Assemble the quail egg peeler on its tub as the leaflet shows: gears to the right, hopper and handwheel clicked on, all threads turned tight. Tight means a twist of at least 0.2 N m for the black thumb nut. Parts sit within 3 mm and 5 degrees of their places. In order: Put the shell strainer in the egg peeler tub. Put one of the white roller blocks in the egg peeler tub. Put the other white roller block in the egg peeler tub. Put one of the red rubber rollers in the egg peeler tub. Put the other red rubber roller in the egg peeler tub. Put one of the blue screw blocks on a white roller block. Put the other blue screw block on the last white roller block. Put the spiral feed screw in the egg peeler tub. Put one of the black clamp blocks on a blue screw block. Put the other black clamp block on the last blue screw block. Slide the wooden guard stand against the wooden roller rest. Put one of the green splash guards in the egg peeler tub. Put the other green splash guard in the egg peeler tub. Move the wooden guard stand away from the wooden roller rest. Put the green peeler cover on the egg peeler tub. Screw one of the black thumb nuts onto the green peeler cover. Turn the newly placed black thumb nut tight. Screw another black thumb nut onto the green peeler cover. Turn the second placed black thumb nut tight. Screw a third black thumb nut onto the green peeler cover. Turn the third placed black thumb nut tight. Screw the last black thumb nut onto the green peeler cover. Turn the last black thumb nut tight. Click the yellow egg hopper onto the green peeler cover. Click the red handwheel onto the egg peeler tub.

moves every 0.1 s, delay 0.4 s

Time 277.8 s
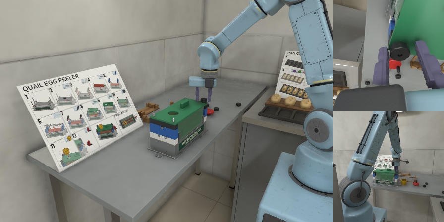C523 R543582477500600500400500501036e598482441

R499500500
hold
hold
R499500497500524501500
R499500495500546501500
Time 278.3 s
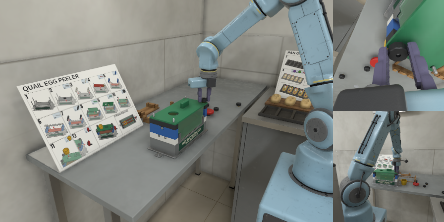C523 R542582478500600500403500477025e599483444

R498500494500554501500
R497500495500555501500
R496500495500555501500
R495500496500554501500
R495500497500555501500
R495500498500554501500
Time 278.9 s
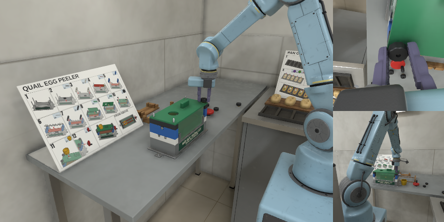C523 R542582477501600500405500530025e597482440

R495500499501554501500
R495500500501554500500
R495500501500555500500
R495500502500554500500
R496500503500555500500
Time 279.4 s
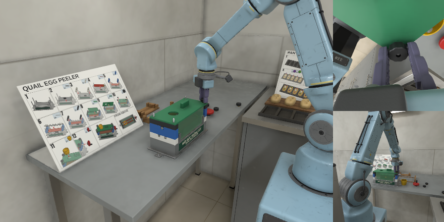C523 R540582475500600499477501597025e591481435

R497499504500557500500
R498499503500550500500
R499499502500535500500
R499499502500523500500
R499499502500520501500
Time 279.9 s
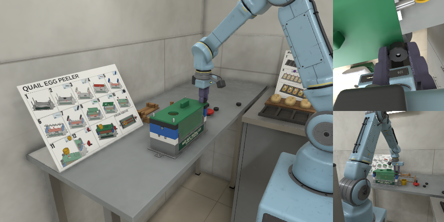C523 R537582476500600500571500571025e585482431

R500499502500519501500
R500500502500519500500
R500500502500519500500
R500500500500499500500
hold
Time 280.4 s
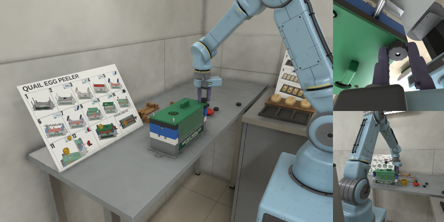C523 R536582477500600500599500514025e581482429

hold
hold
hold
R500500501500509500500
R500499502500519500500
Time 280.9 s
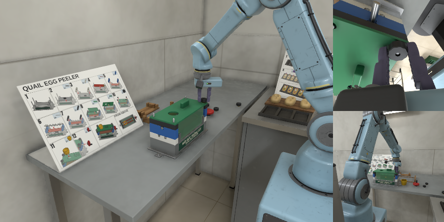C523 R536582478500600500600500500025e580483428

R501499502500524500500
R501499502500524500500
R501499502500524500500
R501499502500523500500
R501499502500518500500
R501499501500512500500
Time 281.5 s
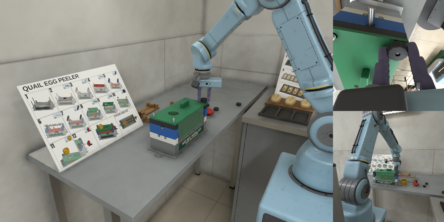C523 R536582478500600500598500479025e579483428

R501499501500510500500
R501499501500510500500
R501499501500509500500
R501499500500509500500
R501499500500509500500
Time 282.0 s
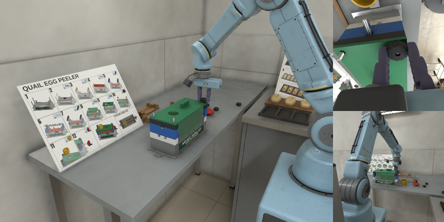C523 R536582479500600500585500448025e577483426

R501500500500510500500
R502500500500510500500
R502499500500510500500
R502500500499509500500
R502500500499510500500
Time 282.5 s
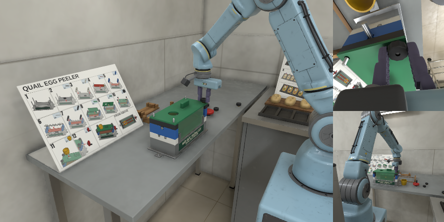C523 R537582480500600500577500437025e576483426

R503500501500516500500
R503500501500520500500
R502500500500514500500
hold
R501500499
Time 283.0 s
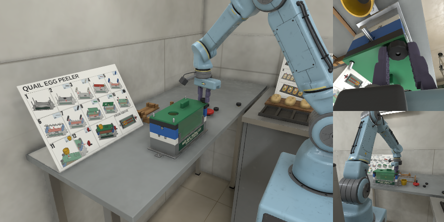C523 R537582480500600500566500425026e575484425

R501500499500501500500
hold
R501500499500502500500
R502500499500510500500
R503500500500519500500
R503500500500522500500
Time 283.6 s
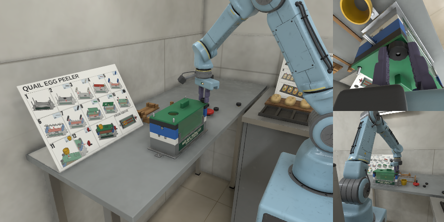C523 R537582481500600500551500414025e574484424

R503500500500521500500
R502500499500514500500
hold
hold
R500500500500500500500
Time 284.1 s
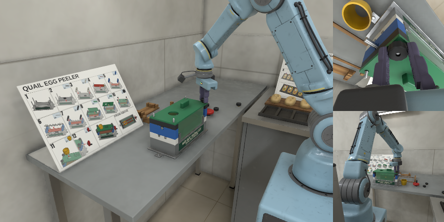C523 R538582481500600500531500405025e573484423

hold
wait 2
R500500500500500500510
R500500500500500500509
hold
hold
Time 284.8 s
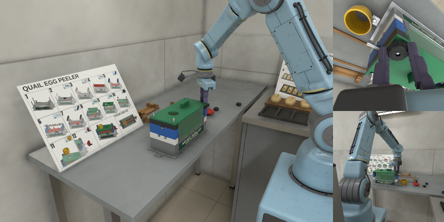C523 R538582481500600500520500402025e572484423

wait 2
R500493500500502500500
R501486501500501500500
R505485504500494500500
R510490509500485500500
R514498514500477500500
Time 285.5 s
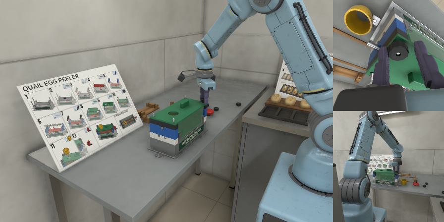C523 R538582481500600500520500402034e572484423

R518504517500471500500
R520507519500468499500
R521507519500467499500
R520507518500467500500
R520507518500468500500
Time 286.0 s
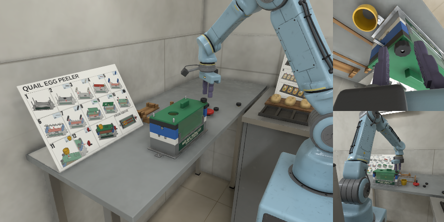C523 R542577485500600500538500408034e577483424

R520507518500468500500
R520507518500467500500
R520507518500467499500
R520507519500467499500
R520507519500468500500
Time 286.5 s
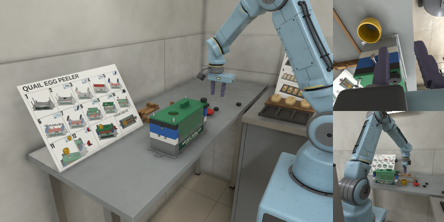C523 R553581495500600500584500447034e582484434

R520507518500467500500
R520507518501467500500
R520507518500467500500
R521507518500467500500
R520507519500468500500
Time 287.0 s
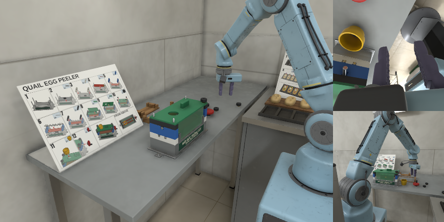C523 R564585505500600499600500506034e589486444

R520507518500468500500
R520507518500467500500
R520507519501467500500
R520508519501467500500
R520507518500467500500
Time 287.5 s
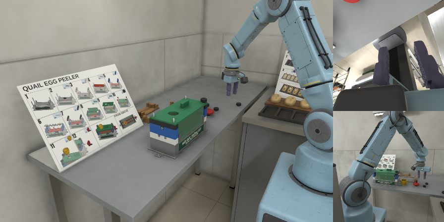C523 R575589515500600500578500563034e597489453

R521507518500467500500
R520507518500468500500
R520507518500468499500
R520507519500467500500
R520507519500467500500
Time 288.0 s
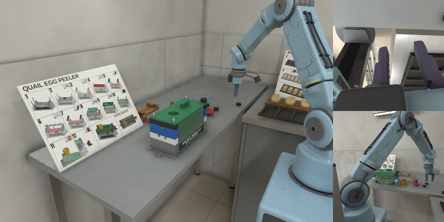C523 R586593526500600500526500597034e607494462

R521508519500467500500
R520507518500468500500
R520507518500468500500
R518507517500470500500
R514505513500477500500
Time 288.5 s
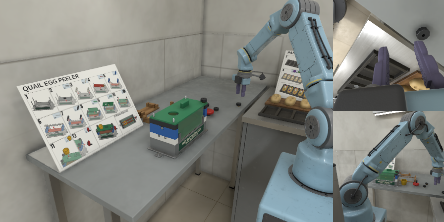C523 R597597536500600499465501594034e617500470

R510503508500485500500
R505501504500493500500
hold
hold
hold
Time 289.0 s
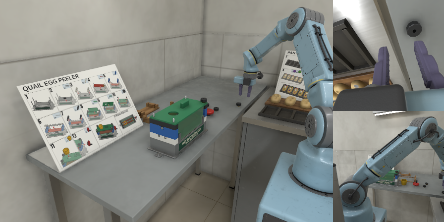C523 R606600545500600499421500561034e627508477

R495506503
R491512507501499500500
R488517511
R489520511
R491520508
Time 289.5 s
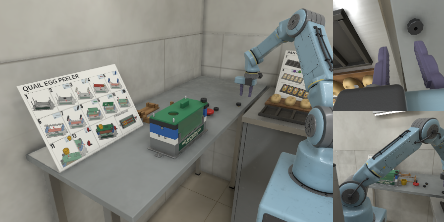C523 R608601546500600500417500556034e628509477

R495519504
R498515502
R499513501
R499508501
R498502501
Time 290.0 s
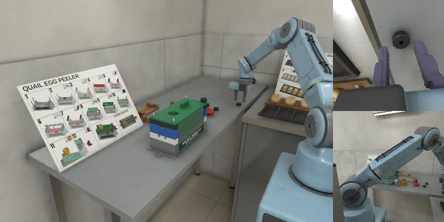C523 R602610551500600500417500556034e624516483

hold
hold
R500500500500499500466
hold
hold
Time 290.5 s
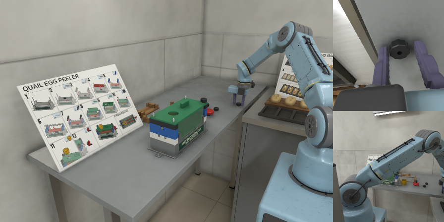C523 R601615551500600500417500556034e623520485

hold
hold
hold
hold
hold
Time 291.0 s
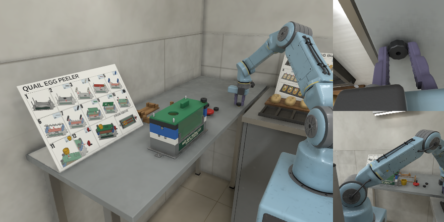C523 R601615551500600500416500555026e623520485

R500490500
R498480498
R492472492500497500500
R486471485500494500500
R478468478500491500500
R473466472499489500500
R470465470499488500500
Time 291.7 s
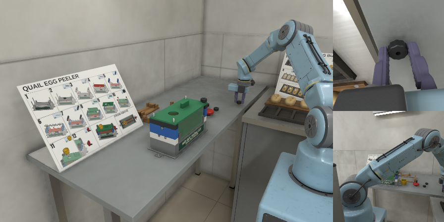C523 R601611551500600501416500555026e623517484

R470466470500488500500
R470467470500489500500
R469468469499488500500
R468471468499487500500
R467475467500488500500
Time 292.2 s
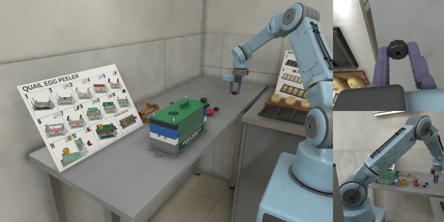C523 R589593539500600500408500539026e620503473

R465479465500488500500
R464483463499487500500e491488482
R463488463499487500500e491490485
R463492463500488500500
R462496462500488500500
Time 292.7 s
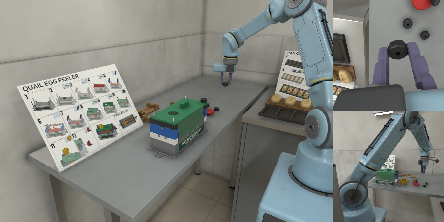C523 R572577521500600501402500518026e614491459

R461498462500488500500
R462500463500488500500
R462500462500488500500
R462501462500488500500
R461501461500488500500
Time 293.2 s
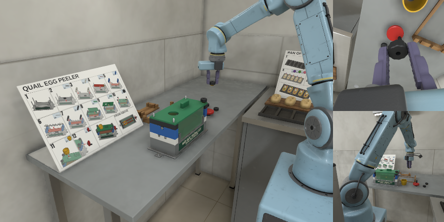C523 R552571501500600500400500494026e608485450

R462502462500488500500
R463502463500488500500
R461503462499488501500
R461504461499488501500
R463504463500488500500
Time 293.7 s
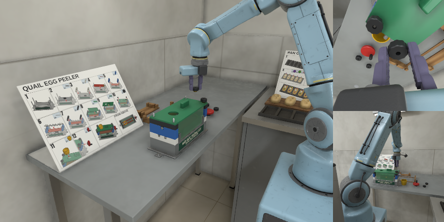C523 R531571479500600501404500471026e598484446

R463504462500488500500
R464504464500489500500
R468503469500490500500
R476502477500493500500
R485502484500495501500
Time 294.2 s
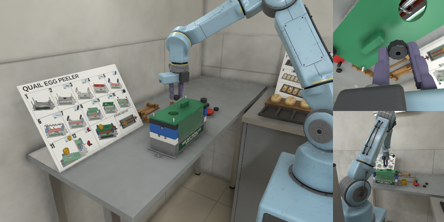C523 R511572459500600500413500450026e585488444

R493501493
hold
hold
hold
R496503500500500499500
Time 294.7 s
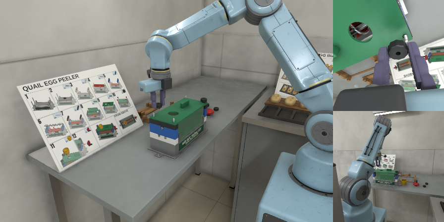C523 R496574444500600500422500437026e573492442

R491507499
R491509499
R495508500499501500500
R499506500499508500500
R501505499500518500500
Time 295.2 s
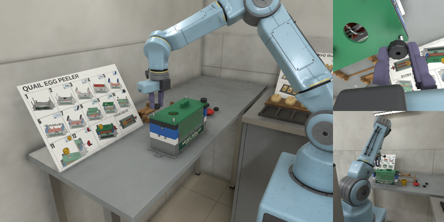C523 R495575443500600500423500436026e572493442

R502503496500531501500
R502503495500541501500
R501504494500548500500e498496489
R500503494500550500500
R499503494499550501500
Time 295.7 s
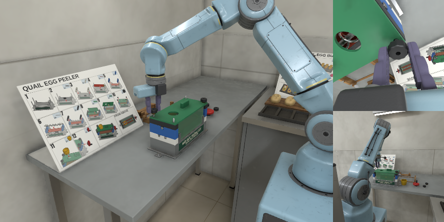C523 R493579443501600500412500452026e568495443

R499503495500544501500
R499503497500527500500
R500501498500510500500
R500501499
hold
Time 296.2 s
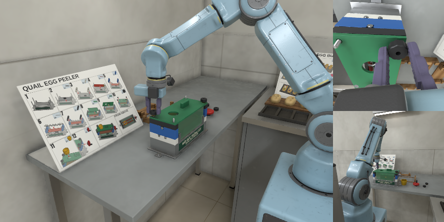C523 R493581440499600499408500539026e567493436

R500501499500503500500
R498502498500521500500
R497502496500541500500
R495502496500551500500
R495502497500554500500
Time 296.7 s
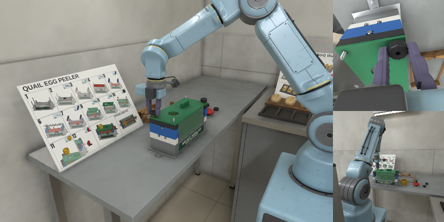C523 R493581439499600500416500554026e566492434

R494502499500555500500
R494502500500557500500
R494502501499558500500
R495502502499557500500
R496502504500557501500
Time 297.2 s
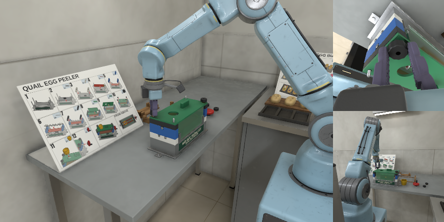C523 R491581438500600500482500598026e563491428

R497502504499558501500
R498502505499558500500
R499502506499558500500
R501502506499557500500
R502502506499558501500
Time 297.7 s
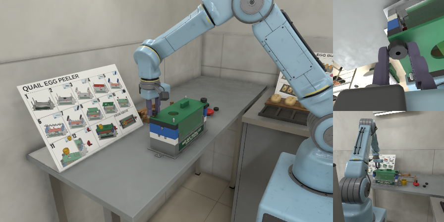C523 R488581439500600501578500563026e559492420

R503502505499557501500
R504502504500557500500
R506502503500558500500
R506502502500558500500
R507502501500557500500e497501487
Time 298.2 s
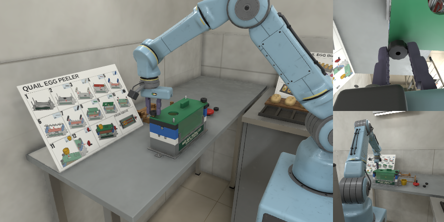C523 R487581442500600500591500460026e555494413

R507502500500557501500e497501486
R507502498500557501500
R507502497499556500500
R505502497499540500500
R502502498500518500500
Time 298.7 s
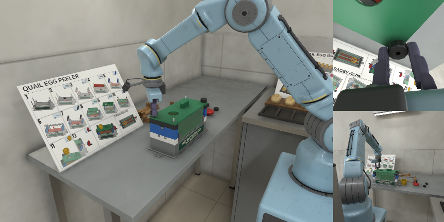C523 R490581444500600500507500400026e552495405

hold
hold
R500500500500500500500
hold
hold
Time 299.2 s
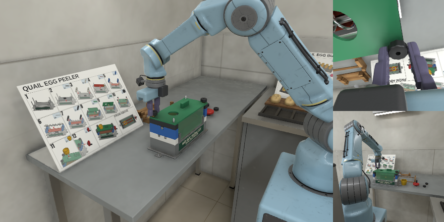C523 R492581444500600500442500419026e551496397

hold
R500500500500500500510
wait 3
R499500500500496500500
R498501502500477499500
R497502504500458499500
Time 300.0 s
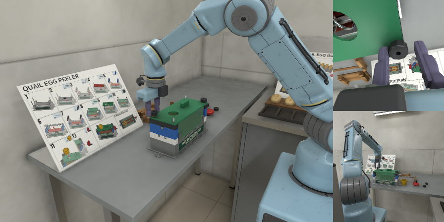C523 R492581444500600500441500419036e551496397

R495501504500448500500
R493500502500444500500
R492500499500444500500
R492500497500443499500
R493500496500443499500
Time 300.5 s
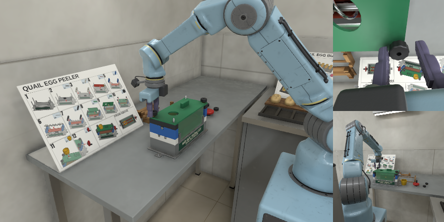C523 R491581444500600500470501405036e551495401

R494500494500442500500
R496500493500443500500
R498500493500443500500
R499500492500444499500
R500500492500443499500
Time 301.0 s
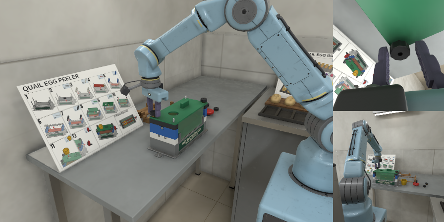C523 R487581444500600500569500428036e553495410

R502500492500443500500
R504501493500443500500
R505500494501444500500
R506500495501443500500
R507500497500443499500
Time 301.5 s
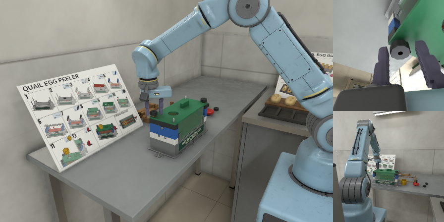C523 R486581440500600500597500526036e556494417

R508500499500444499500
R508500500500445500500
R508500501500445500500
R507500503500446500500e509501518
R506501505500446500500e509502519
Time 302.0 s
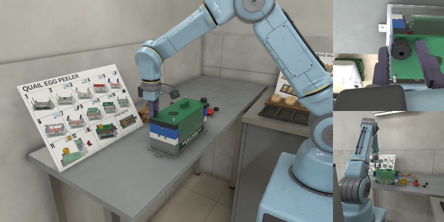C523 R489581437500600500522500598036e561492423

R505500506500446500500e507503518
R504500506501446499500
R502500507501446500500
R501500507500447500500
R500500507500448499500
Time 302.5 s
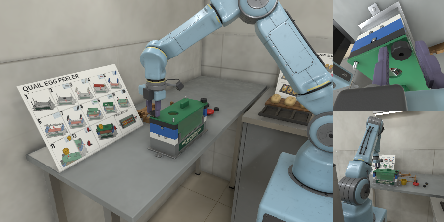C523 R493582438500600500427500569036e566492432

R496501506500449499500
R494500504500453500464
R496500502500472500500
R498500501500491500500
hold
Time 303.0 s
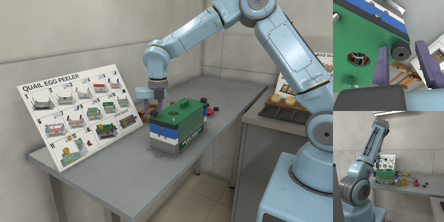C523 R494581442500600500403500476036e568494441

hold
hold
hold
hold
R501500498500522500500
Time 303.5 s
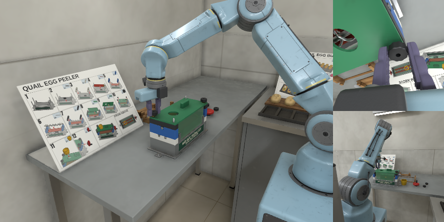C523 R493581443500600500423500436025e568497445

R502500495500544500500
R501500494499552500500
R500500494499552501500
R499500495500553501500
R498500495500554501500
R498500495500554501500
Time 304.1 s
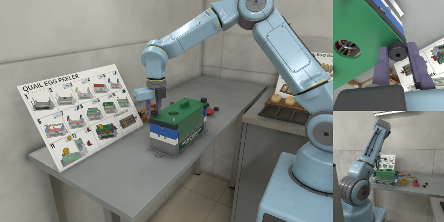C523 R493581442500600500407500463025e568495442

R497500496500554501500
R496500496500555501500
R496500497500554501500e494499488
R495500498500554500500
R495500499500555500500
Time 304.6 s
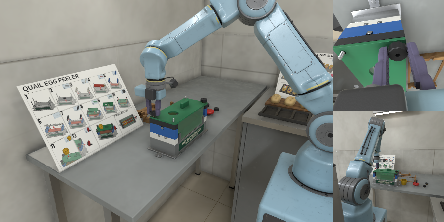C523 R493582439500600500419501558025e565492433

R495500500500557500500
R496500502500558500500
R496500502500557500500
R497500503500557500500
R498500504500557501500
